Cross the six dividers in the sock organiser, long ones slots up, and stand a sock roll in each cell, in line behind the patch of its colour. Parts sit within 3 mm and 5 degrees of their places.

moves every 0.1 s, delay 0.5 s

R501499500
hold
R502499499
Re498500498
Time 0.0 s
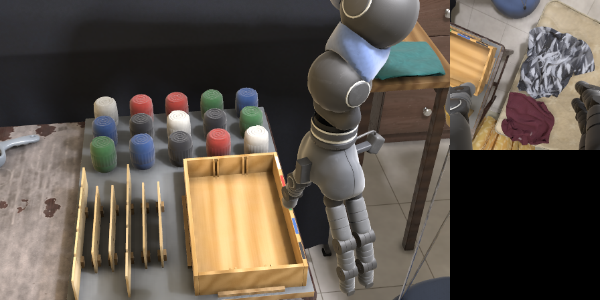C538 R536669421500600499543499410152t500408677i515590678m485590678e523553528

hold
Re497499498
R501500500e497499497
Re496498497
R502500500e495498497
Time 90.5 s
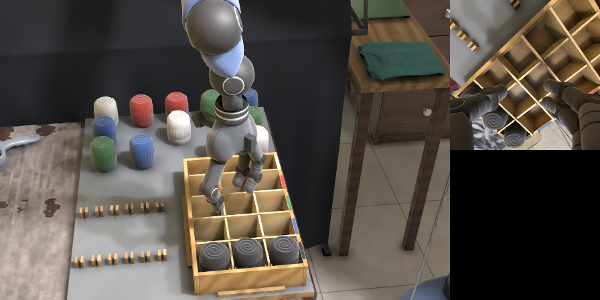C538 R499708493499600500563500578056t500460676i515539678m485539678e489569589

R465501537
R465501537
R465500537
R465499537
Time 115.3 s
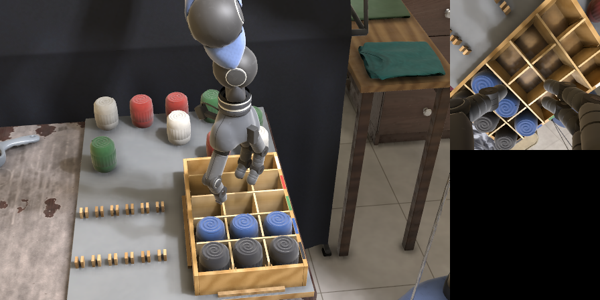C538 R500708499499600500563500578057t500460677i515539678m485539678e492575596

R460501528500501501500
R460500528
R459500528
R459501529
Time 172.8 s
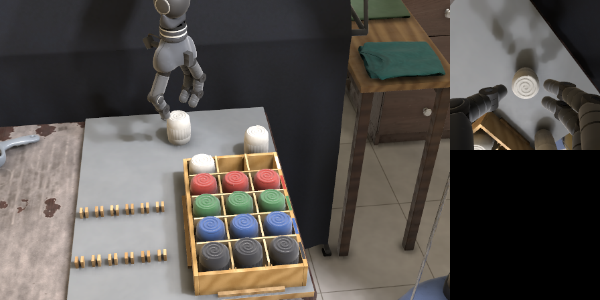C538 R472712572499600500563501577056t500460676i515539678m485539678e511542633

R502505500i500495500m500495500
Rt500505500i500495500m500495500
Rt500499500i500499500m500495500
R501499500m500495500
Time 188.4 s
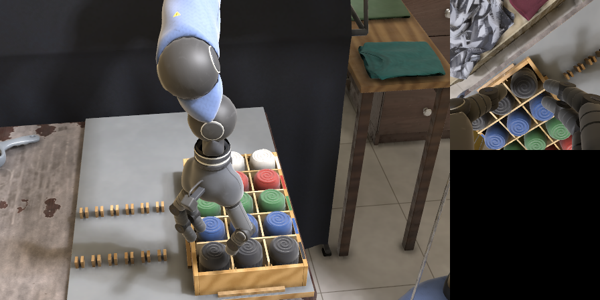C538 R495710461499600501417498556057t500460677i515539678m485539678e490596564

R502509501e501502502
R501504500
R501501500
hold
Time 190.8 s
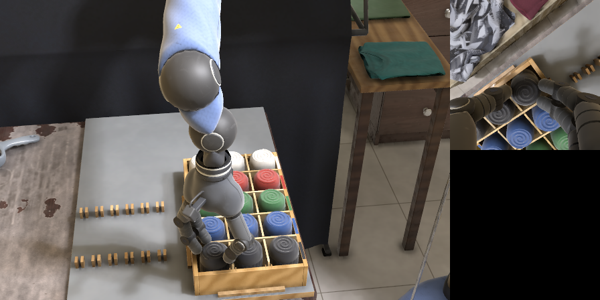C538 R495716461499600499418500557040t500468676i515530678m485530678e490596564

Rt500498500i500502500m500502500
Rt500497500i500504500m500504500
Rt500495500i500505500m500505500
Rt500494500i500507500m500507500
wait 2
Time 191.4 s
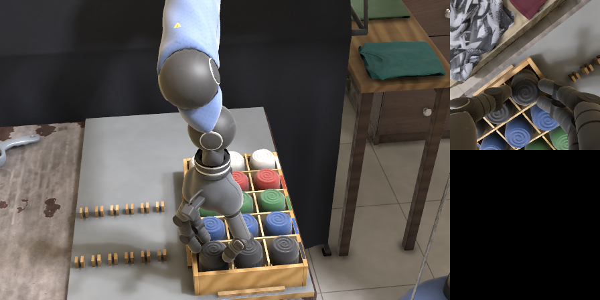C538 R495716462499600499418500557042t500467677i515531678m485531678e490595565

hold
hold
hold
R501495500
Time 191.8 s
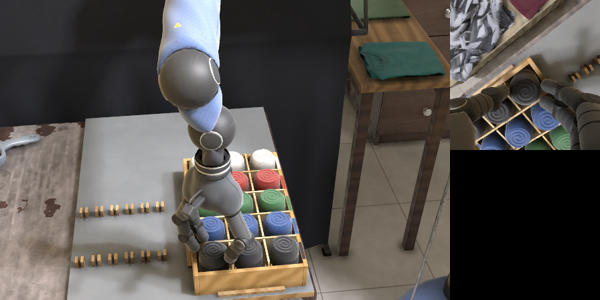C538 R495716462499600499418500557053t500461677i515537678m485537678e490595565

R501490500
R501481501e497490503
R502472501e494480502
R502461500e493475502
R501454499
R501453500
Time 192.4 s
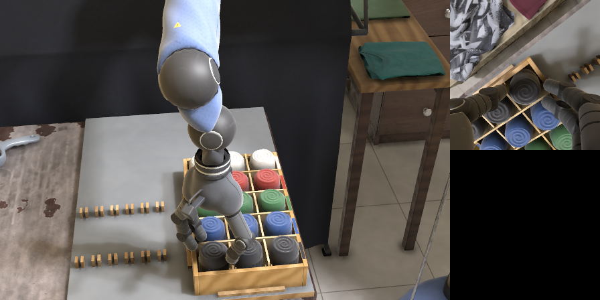C538 R495715462499600499418500557057t500460677i515539678m485539678e490595565

R501457500
R502466500e496482500
R501477500e496481498
R501488500e498489499
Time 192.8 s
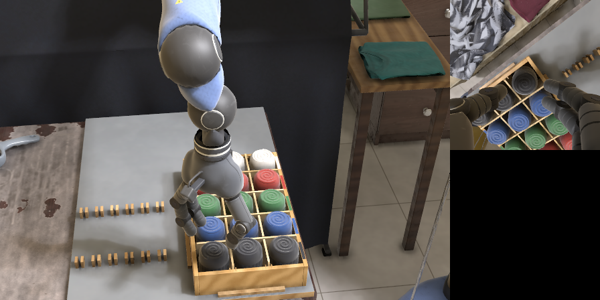C538 R495701462499600498418500557057t500460677i515539678m485539678e487585567

Re499496499
R502498500
hold
hold
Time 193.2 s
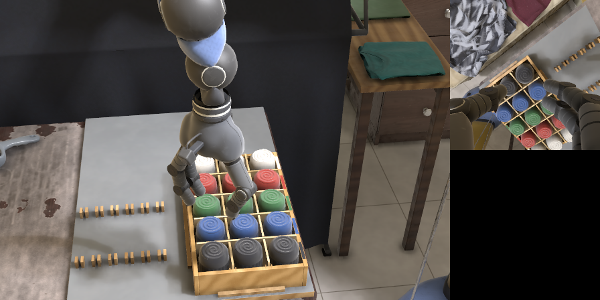C538 R495685462499600498418500557057t500460677i515539678m485539678e486577568

hold
hold
hold
hold
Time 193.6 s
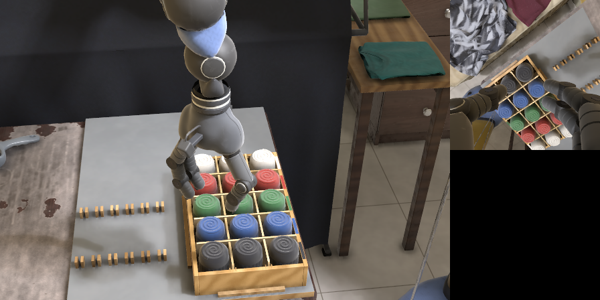C538 R495683462499600499418500557057t500460677i515539678m485539678e485576567

hold
hold
hold
hold
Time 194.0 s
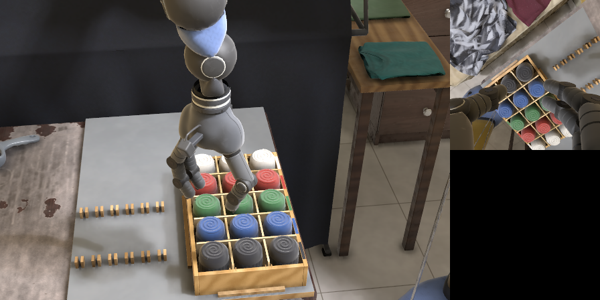C538 R495683462499600499418500557057t500460677i515539678m485539678e485576567

hold
hold
hold
hold
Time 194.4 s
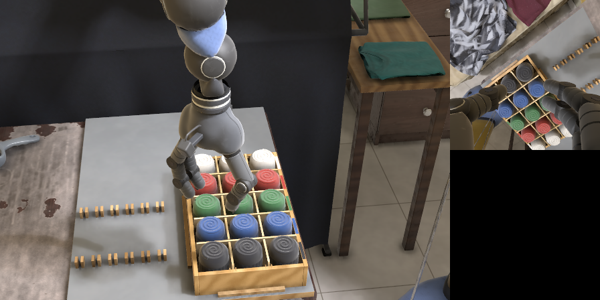C538 R495683462499600499418500557057t500460677i515539678m485539678e485576567

done
